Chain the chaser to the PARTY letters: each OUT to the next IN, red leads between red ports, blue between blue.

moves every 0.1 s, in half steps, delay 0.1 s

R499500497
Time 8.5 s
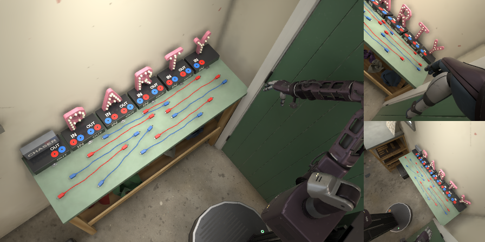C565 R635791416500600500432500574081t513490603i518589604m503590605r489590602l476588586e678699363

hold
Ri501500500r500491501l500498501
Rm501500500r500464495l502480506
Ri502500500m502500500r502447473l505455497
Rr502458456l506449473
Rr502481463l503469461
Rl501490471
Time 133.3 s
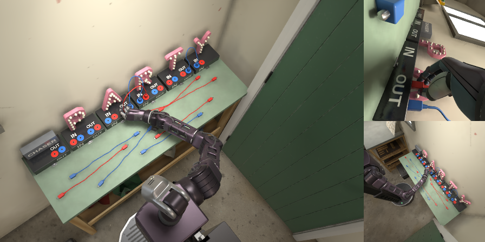C565 R471843419442538572419468451005t508530604i521548606m505548606r492535547l482535543e566814362

hold
R501508498t503510497i498494498m500494497
R499500496500500500500t500499500i500499500m500499500
R499498497t500498500i500502500m500502500
R502498494t500496500i500504500m500504500
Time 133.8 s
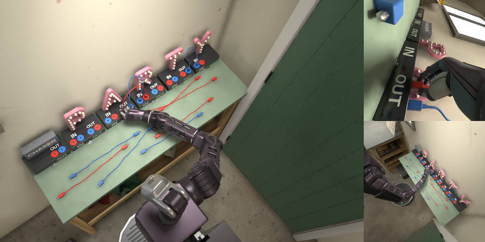C565 R471843419442538572419468451009t508528604i521549606m505549606r492535547l482535543e567814362

R515490480499504497500t502492500i500509499m500509499r500500501l500500501
R531482464496506494500t503494500i499508499m500508499r500499505l501498504
R544476456489514490500t503497500i499504499m500505499r500500504l500499503
R550474457482522486500t503500500i499500500m500501500r500499503l500498504
R547478465475526486500m500499500r500500502l500499503
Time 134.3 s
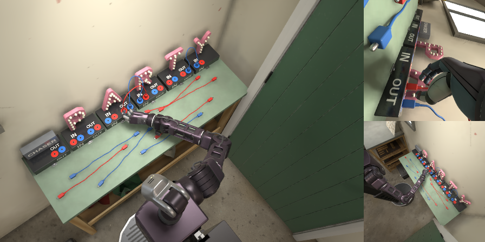C565 R479840411451546574413470461023t511522604i520557605m505558605r492534551l482534546e579807363

R542484474473526485500m500498500l501499503
R537490483473528487500r500500502
R534492486472528489500
R531494489472528491500r500500502l500500501
R530492491472528491500
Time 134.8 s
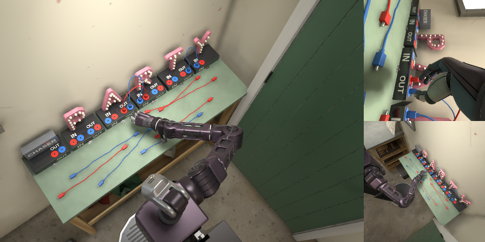C565 R489838407474567569404473489021t512522604i520556605m505556605r492534554l482533550e586795368

R529494495471528493500
R527494496472528495500
R523496499472528497500
R520496502471528499500
R519496506470528501500
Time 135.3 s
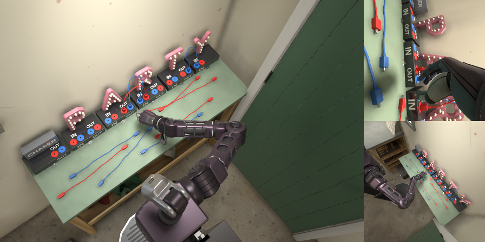C565 R496837406491583555404478518021t512522604i520556605m505556605r492534555l482533550e587790370

R520496509472530503500
R520498511471530505500
R517500514473530506500e500486506
R513500517472528508500
R511500518473528510500
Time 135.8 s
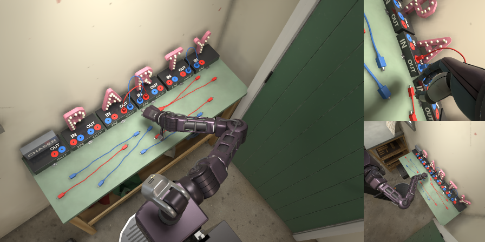C565 R501837409498594534413482546021t512522604i520556605m505556605r492534555l482533550e587787371

R511502523473530510500
R509502524475530513500
R508504528475530513500
R506506527476530515500
R505504529478530516500
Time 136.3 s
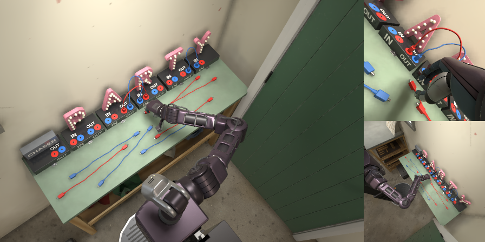C565 R504838414494599513429486570021t512522604i520556605m505556605r492534555l482533550e586787372

R505506529479528518500
R505506529479530518500
R506508527481530519500
R504510527483530520500
R505512525484530522500
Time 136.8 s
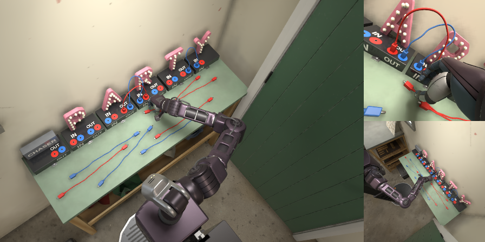C565 R505840421479598500451490587021t512522604i520556605m505556605r492534555l482533550e585789372

R506518521484530522500
R507520517487528521500
R503516509491518514500
hold
hold
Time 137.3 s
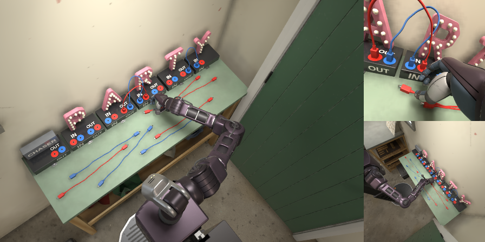C565 R505844425465594495469493595021t512522604i520556605m505556605r492534555l482533550e585793370

hold
hold
R485518495502502501500
R473538493503504499500
R472550495
R482546498
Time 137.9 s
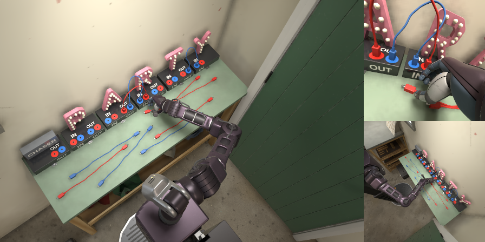C565 R502850424466594497470493595021t512522604i520556605m505556605r492534555l482533550e581798369

R492538499
R496528499
R501516498
R501506498
hold
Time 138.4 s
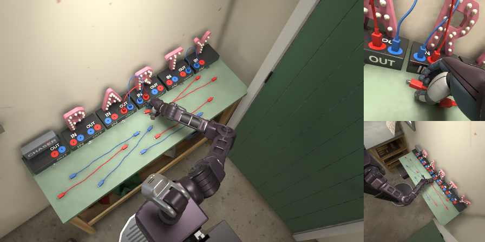C565 R501856425466594497470492595021t513523604i520556605m505556605r492534555l482533550e579801368

hold
Rt500504500i500495500m500495500
hold
R497500497t500504500i500495500m500495500
Rt500504500i500495500m500495500
Ri500495500m500495500
Rt500499500i500499500m500495500
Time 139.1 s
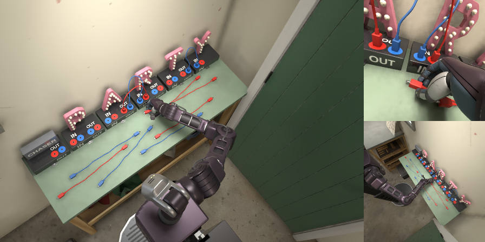C565 R501856424466594497470492595011t513527604i520551606m505550605r492534555l482533550e578801368

Rm500495500
Rt501506499i499496499m500498499
Rt501515496i498492498m500497498r500500498l500501498
Rt502521493i498489496m499494496l501500498
Ri498488496m499492496r500500498l501500498
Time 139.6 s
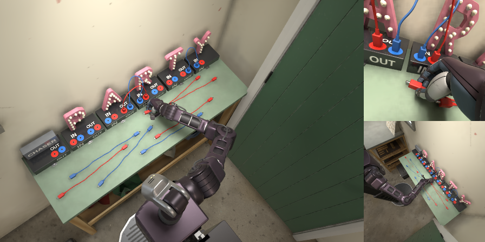C565 R501856424466594497470492595008t513528605i520549606m505548605r492534554l482533549e578801368

R500500500t502519493r500500498l501500498
Rt502517494i498490496r500500498
Rt502519493i497489496m500492496r500500498l500500498
Rr500500498l500500498
Rt502517494i498490496m500493497r500500498
R499490497t502515495i499491497m499494498r500500498l500500498
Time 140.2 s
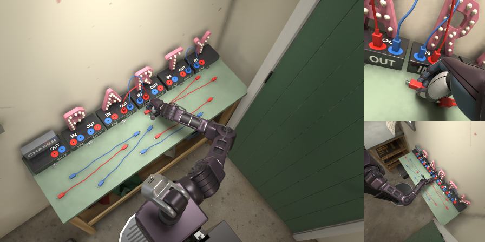C565 R501856424466594497470493595007t512528604i520549606m506547605r492534550l482533545e578801368

R497474495501498498500r500500498
R493454489504490493500m499494497r500501498l500501499
R486442479507482485500l500501499
R481442468508476482500
R479452462511472478500
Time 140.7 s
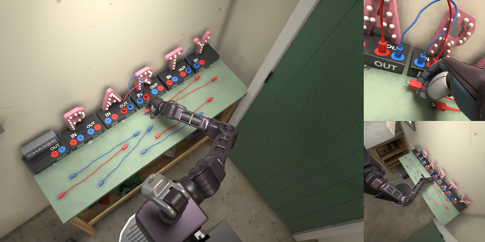C565 R499847422472596497463492592008t512528605i521549606m505547605r492535548l482534543e580796371

R478462459514470477500t502517494i497490496m500493496r499501499l500501499
R476472458514468477500t502515495i498491497m500494497e492482516
R477478461516468478500i498491497
R479482462516468478500r500501500
R479486462517470480500
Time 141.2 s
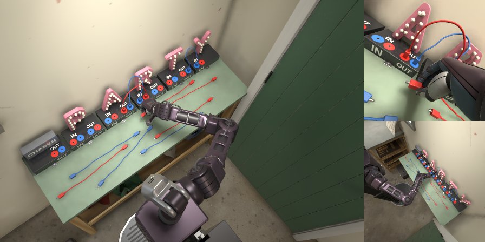C565 R495840413491599504439491579008t512528605i521548606m506547605r491536547l482535543e578793374

R479488462519470481500
R479492462520468483500
R479492462520468483500
R481496462521470486500
R483496463523470487500
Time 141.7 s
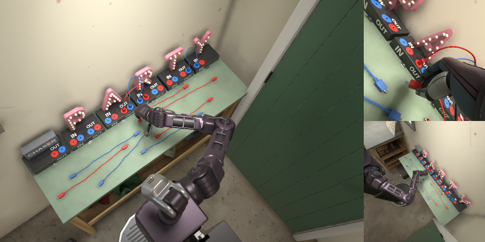C565 R491837405503598520420490559008t512528605i521549606m506547605r491536547l482535542e575793375

R485498463523470487500
R484498465523470489500
R484500465524470491500
R484500465526470492500
R485502463526470492500
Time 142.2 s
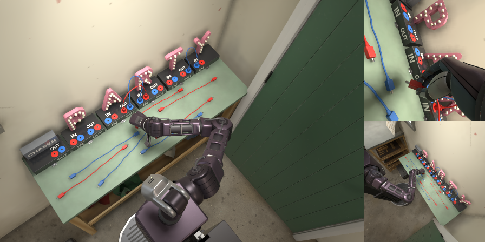C565 R487837397504591540407489534008t512528605i521549606m506547605r491536547l482535542e574795375

R485502463527470494500
R486504466527468496500
R486502466526468498500
R488504467526470498500
R486504466527470501500
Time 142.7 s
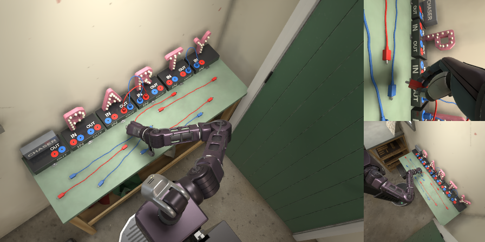C565 R483837390494580560401488506008t512528605i521549606m506547605r491536547l482535542e575798373

R490504473523476501500
R495502484512486502500
hold
hold
hold
